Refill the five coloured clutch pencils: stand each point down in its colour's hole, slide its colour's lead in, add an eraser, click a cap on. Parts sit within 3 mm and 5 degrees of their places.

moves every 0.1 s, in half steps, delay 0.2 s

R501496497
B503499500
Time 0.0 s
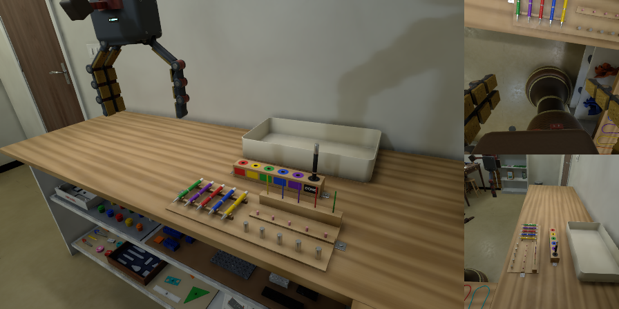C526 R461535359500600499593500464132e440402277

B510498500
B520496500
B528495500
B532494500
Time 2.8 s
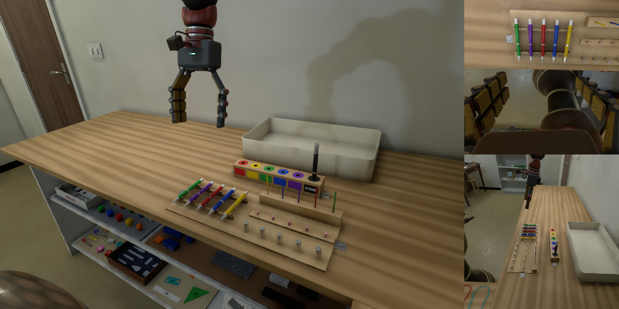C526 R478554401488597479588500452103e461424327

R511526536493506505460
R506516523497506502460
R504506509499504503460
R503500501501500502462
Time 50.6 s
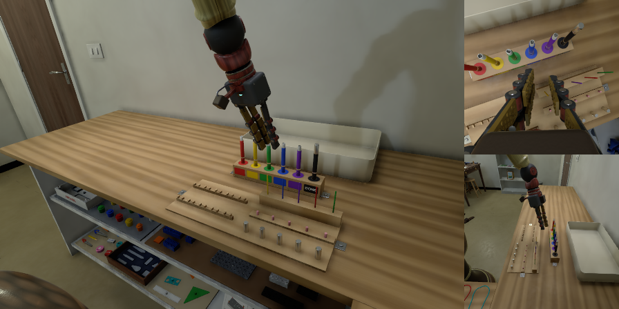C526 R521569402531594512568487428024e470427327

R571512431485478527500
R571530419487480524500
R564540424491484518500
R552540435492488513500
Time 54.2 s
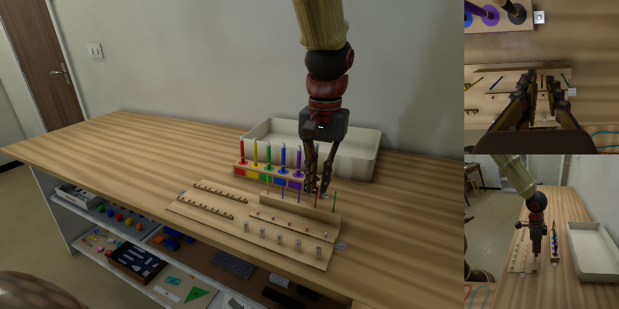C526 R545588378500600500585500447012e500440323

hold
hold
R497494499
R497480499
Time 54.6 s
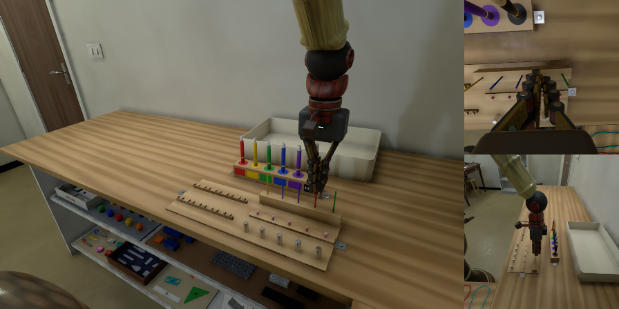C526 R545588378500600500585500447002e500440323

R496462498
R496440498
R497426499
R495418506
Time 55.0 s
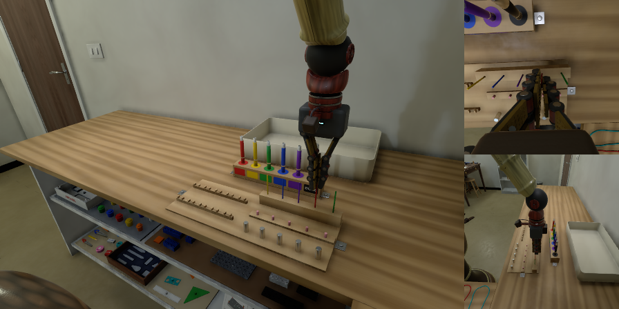C526 R545585378500600500585500447002e499438322

R486418515
R470424541
R451432566
R439444584
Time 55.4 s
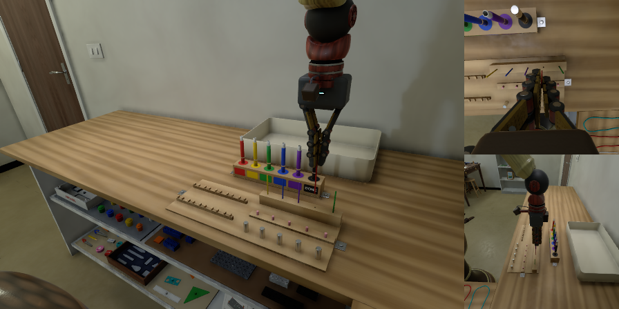C526 R544569379500600501585500447002e494429318

R435452589
R433456590
R433456590
R435458589
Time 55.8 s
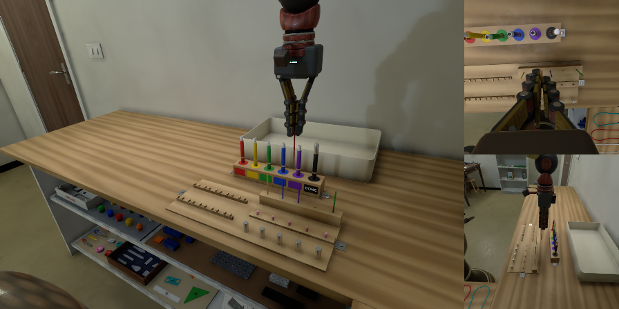C526 R533557396500600499585499447002e485427323

R435464589
R433472590
R435482589
R443492579
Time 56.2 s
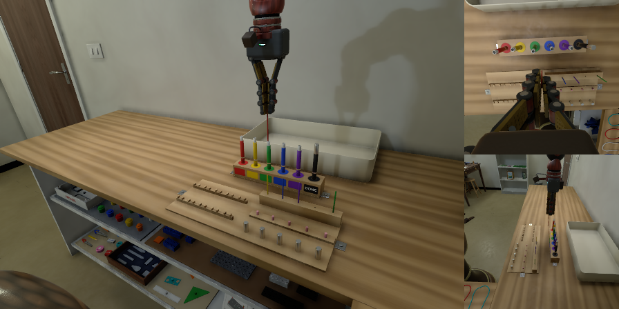C526 R519549415501600499585499447002e478430331

R454496564
R466498543
R479496526
R492496510
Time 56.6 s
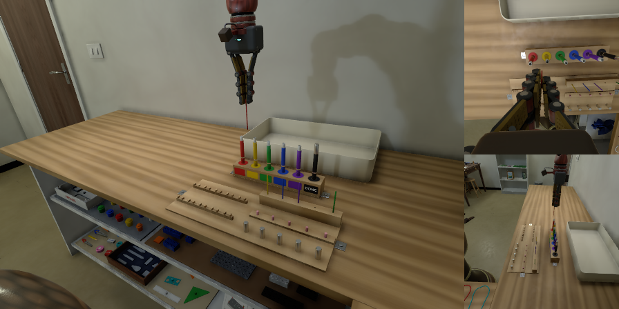C526 R507547432501600499585499447002e473438340

hold
R501496497
hold
hold
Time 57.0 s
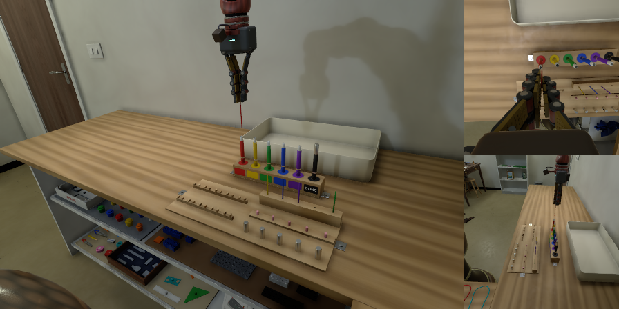C526 R504547436500600500585500447002e472440342

hold
R502498496
R504498495
hold
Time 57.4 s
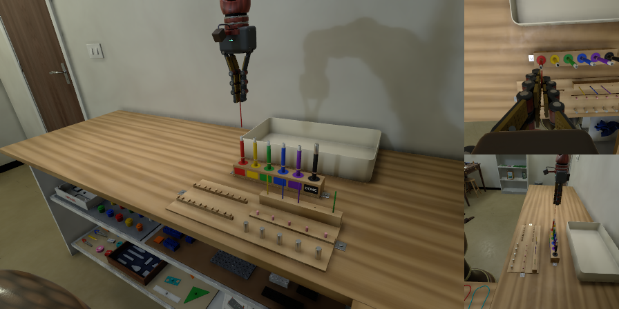C526 R504547437500600500585500447002e471440342

hold
R501496494
hold
R499504498
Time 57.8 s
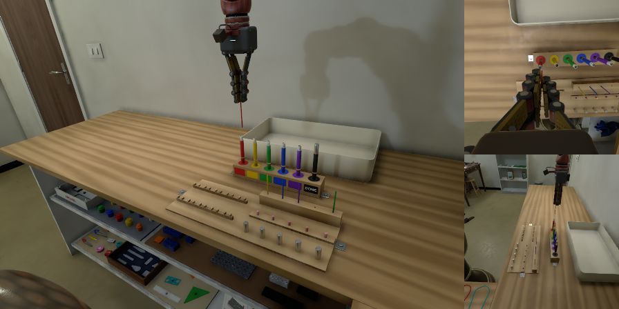C526 R505547436500600500585500447002e472440342

R496520501
R496530501
R497530499
R501524497
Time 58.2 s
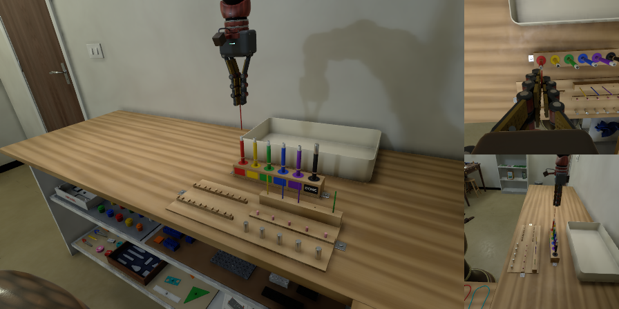C526 R504551437500600500585500447002e472441343

R501526494
R501530494
R501536494
R501542497
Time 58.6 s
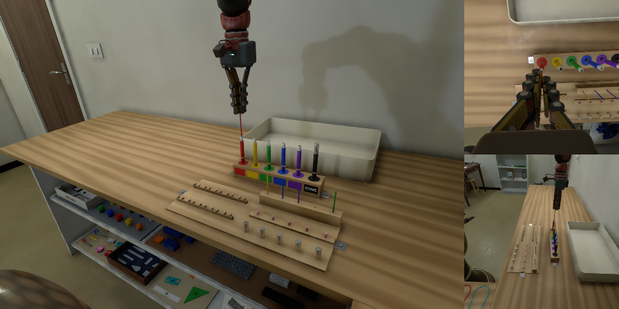C526 R504557437500600500585500447002e472444344

R501548497
R502546496
R502540496
R502528496
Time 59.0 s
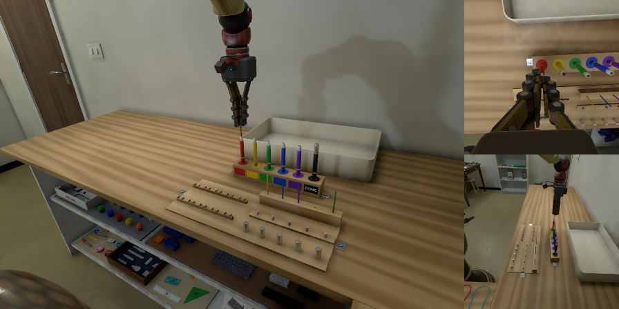C526 R504567437500600499585500447002e473449347

R499520496
R499510496
hold
R501498497
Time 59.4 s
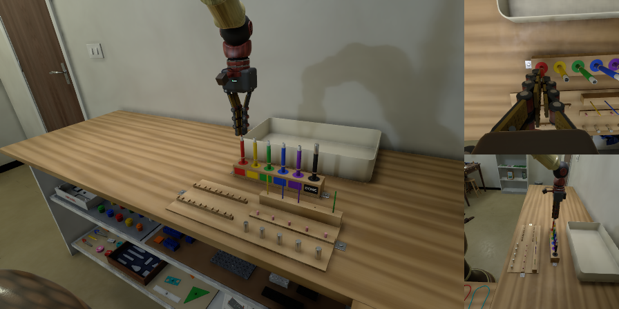C526 R504573436500600500585500447002e473452348

hold
hold
hold
R502496496500500500510
hold
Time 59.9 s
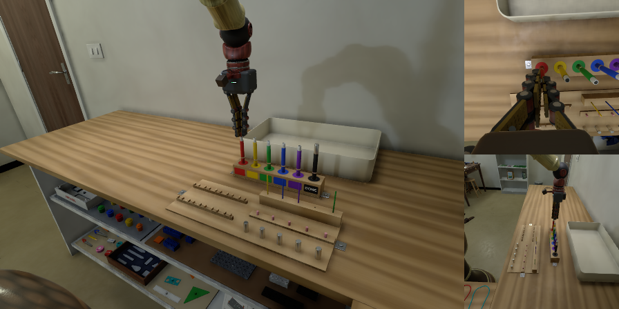C526 R504574436500600500585500447002e473453348

R501496497
hold
hold
hold
hold
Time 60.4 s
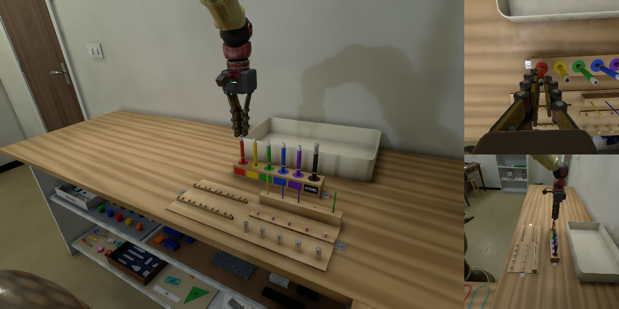C526 R504574436500600500585499447012e473453348

hold
R501488494
R499474491
R502466479
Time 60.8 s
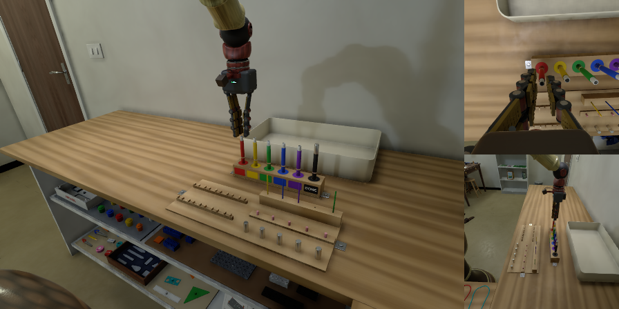C526 R504574436500600500585499447016e473453348

R512470458
R527484430
R539498405
R546512388
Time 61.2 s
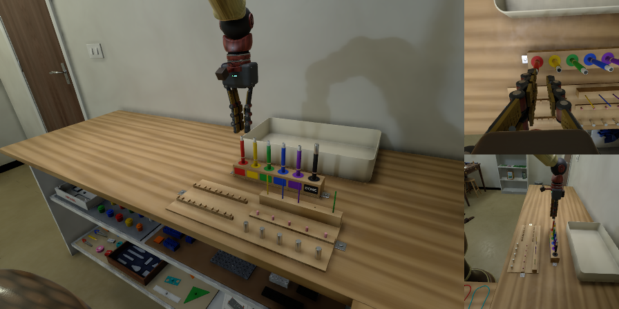C526 R505568431501600500585500447016e473447345

R545524383
R540532389
R534534406
R525532431
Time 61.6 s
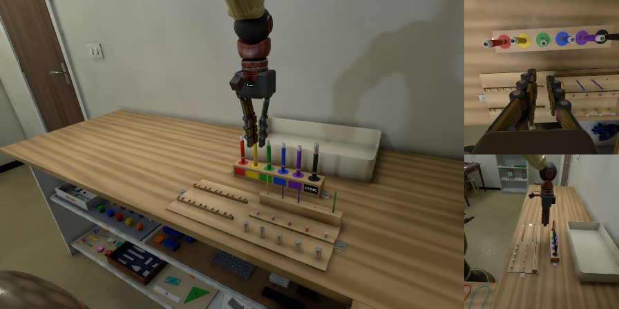C526 R514572408500600500585500447016e478436334

R515532455
R506532477
R500534490
R499534496500500500500
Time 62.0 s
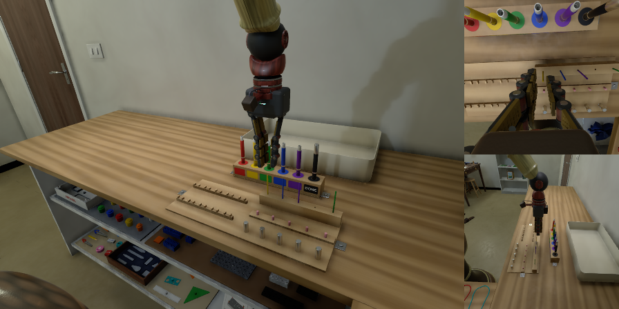C526 R519580395500600500585500447016e483435330

R499530498
R501520497
hold
hold
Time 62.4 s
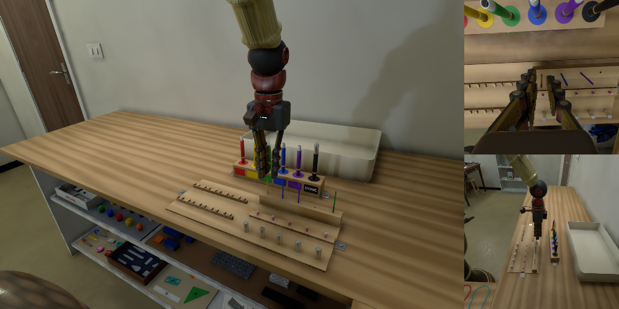C526 R519587395500600500585500447016e484439332

hold
hold
hold
R498496501
hold
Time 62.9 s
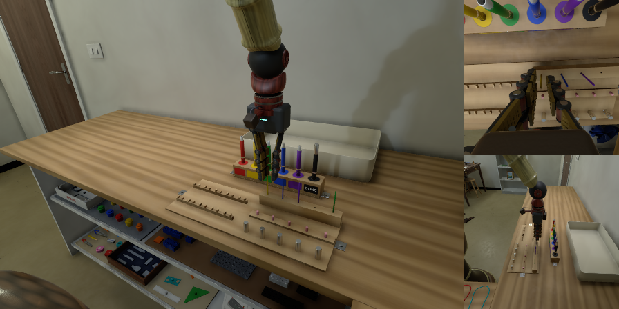C526 R519588394500600500585500447016e485440332

hold
hold
R499496498500500500484
hold
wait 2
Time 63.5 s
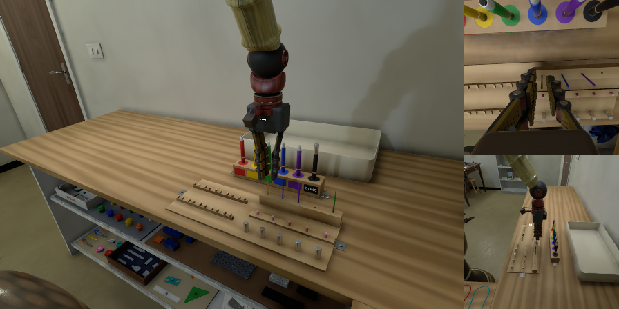C526 R519588395500600500585500447016e485440332

hold
hold
hold
hold
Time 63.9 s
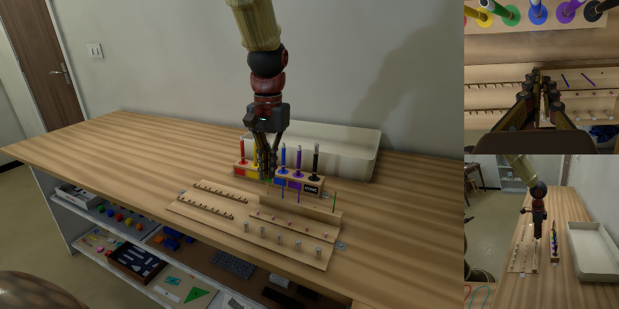C526 R519588395500600500585500447003e485440332

R501488497
R501470497
R499448498
R498428497
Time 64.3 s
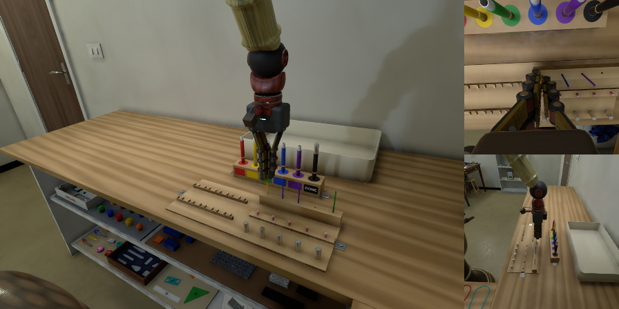C526 R519587395500600500585500447002e484439332

R498412504
R498402518
R494404543
R490410573
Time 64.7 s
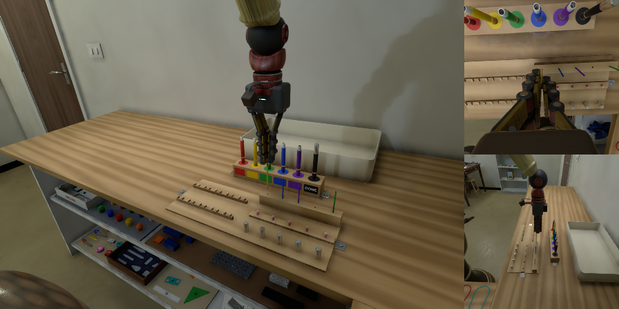C526 R519574395500600501585500447002e481431327

R485422591
R486430602
R484446599
R487464590
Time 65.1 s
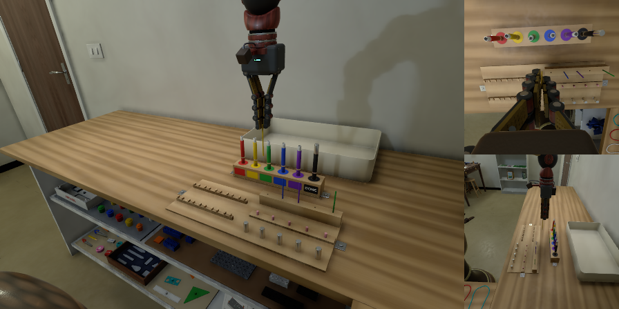C526 R517555409500600500585500447002e478429329

R489480571
R493490549
R495496528
hold
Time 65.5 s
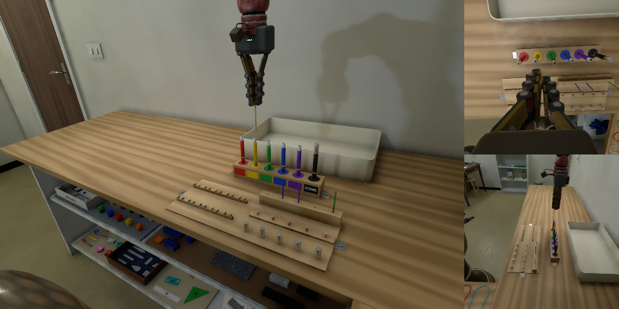C526 R514547428500600499585499447002e476437338

hold
hold
hold
hold
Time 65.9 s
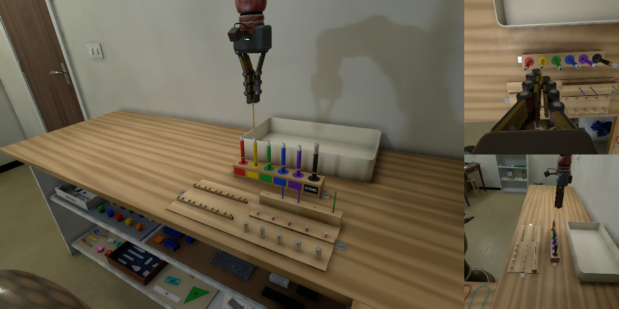C526 R513547432500600500585500447002e476440340

R503498498
hold
hold
hold
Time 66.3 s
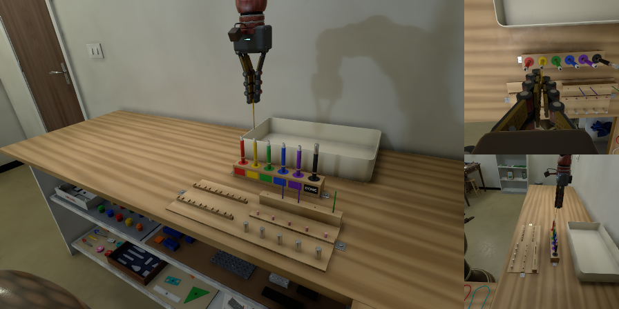C526 R514547432500600500585500447002e476440340

R501512497
R501526497
R501534497
R501528497
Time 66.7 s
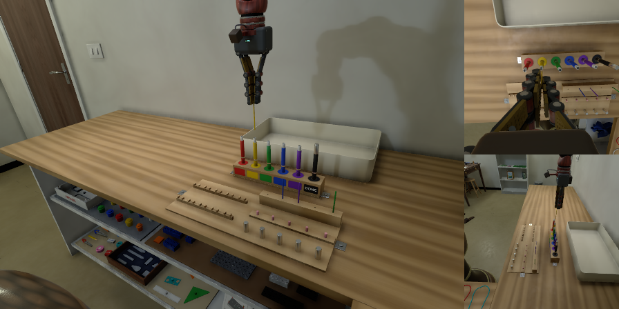C526 R514549432500600500585500447002e476441340

R501526494
R501526494
R500532493
R500540493
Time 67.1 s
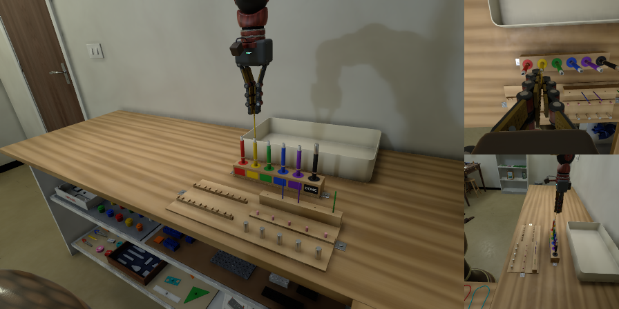C526 R514556432500600500585500447002e477443342

R500546493
R500548493
R500544493
R499536496
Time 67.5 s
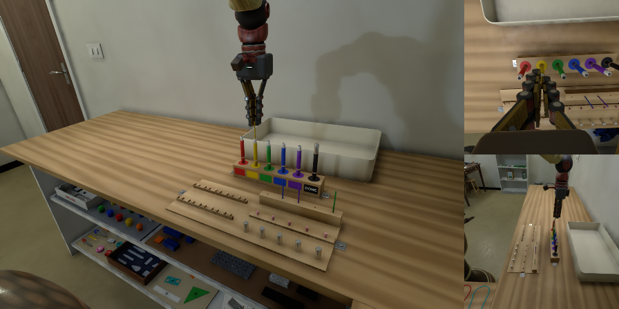C526 R514565431500600500585500447002e478447343

R501524497
R501514497
R501506497
hold
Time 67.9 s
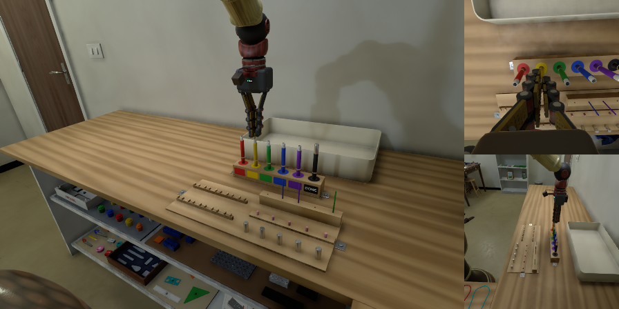C526 R514573431500600500585500447002e479451345

hold
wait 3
R499496496
hold
hold
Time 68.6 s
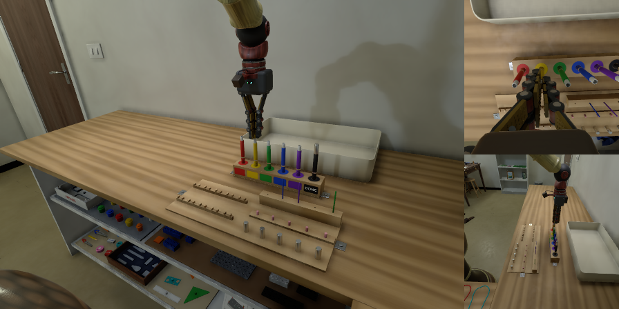C526 R514574431500600500585500447002e479452345

hold
hold
R501496497500500500510
hold
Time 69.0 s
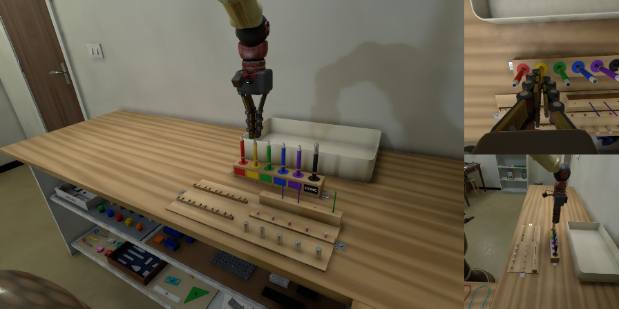C526 R514574431500600500585500447002e479451345

hold
hold
hold
hold
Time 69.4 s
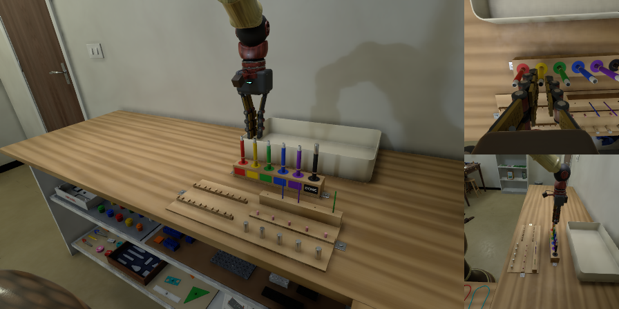C526 R514574431500600500585500447015e479451345

R501494497
R498482494
R499468488
R509466472
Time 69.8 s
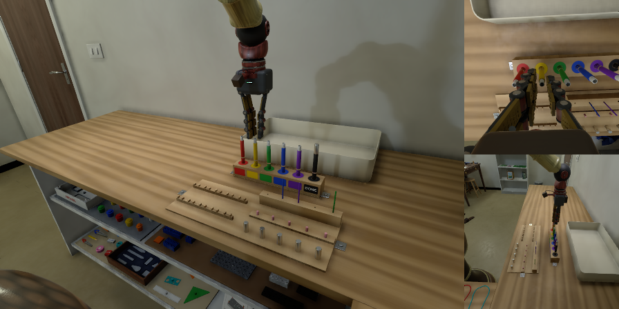C526 R514573431500600500585500447016e479451345

R527474452
R550486429
R568494409
R577502398
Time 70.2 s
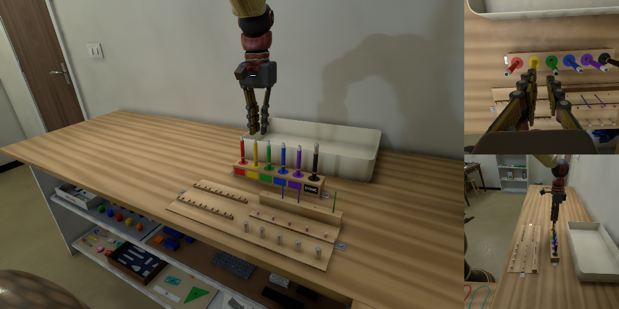C526 R517568424500600500585500447016e479445341

R578508395
R575514394
R572520394
R569522396
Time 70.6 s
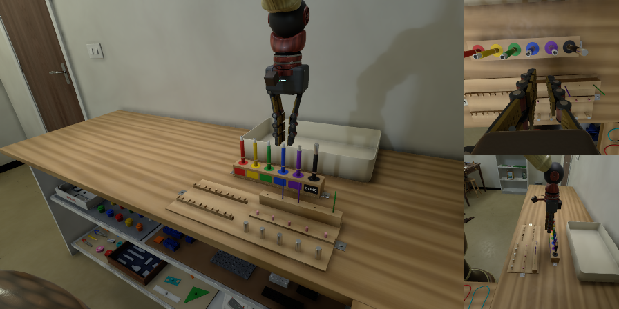C526 R533569403500600501585501447016e487438331

R567524400
R560522412
R548522425
R531524449
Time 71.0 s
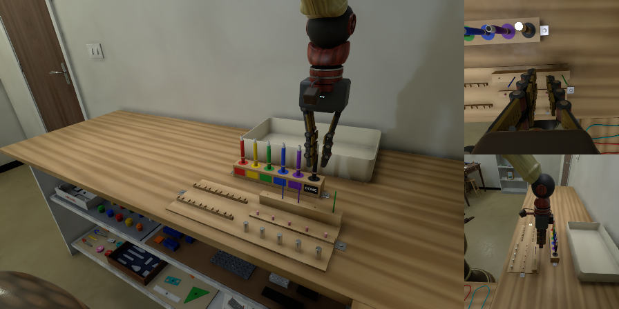C526 R548575382499600501585501447016e496436321

R516526470
R504530488
R501532497
R497532499
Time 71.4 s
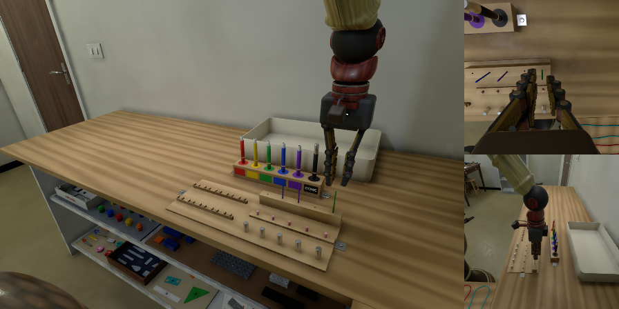C526 R554580372499600501585501447016e502437317

R497526499
R497514499
hold
hold
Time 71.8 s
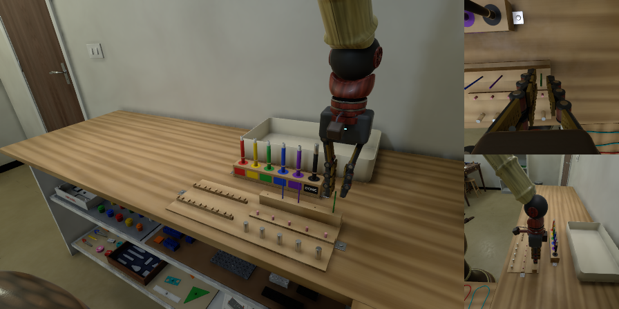C526 R554588372500600500585500447016e504442319

hold
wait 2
R497496499
R496496501
hold
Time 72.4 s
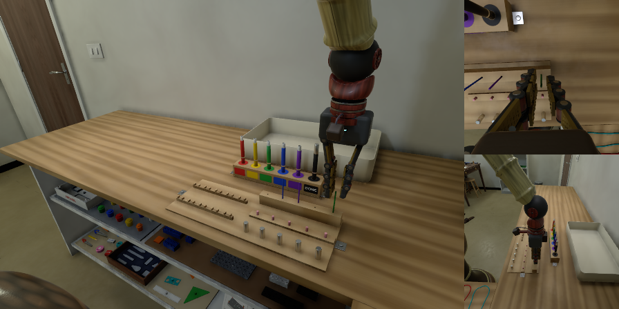C526 R555588372500600500585500447016e504442319

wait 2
R498496497500500500484
hold
R497496499
hold
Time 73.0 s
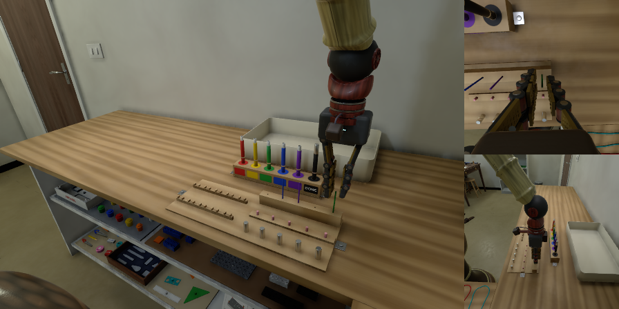C526 R554588372500600500585500447016e504442319

R497496499
hold
hold
hold
